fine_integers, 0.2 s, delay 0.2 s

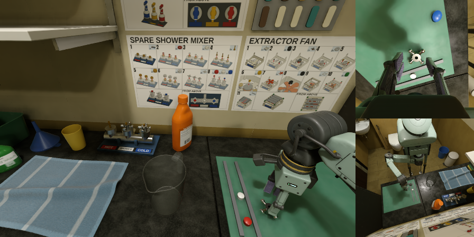R 538 -206 65, 0 1 -100, -96 28 0, 55. Base. Head 10 32. Camera 244 16 492, 83 15 -53, 18 -98 0
53814,-20619,6488,-18782,25126,75,5496,0,0,0,1820,5599

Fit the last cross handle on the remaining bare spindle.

53821,-20596,5959,-18789,25137,17,5493,4,-2,-1,1817,5599
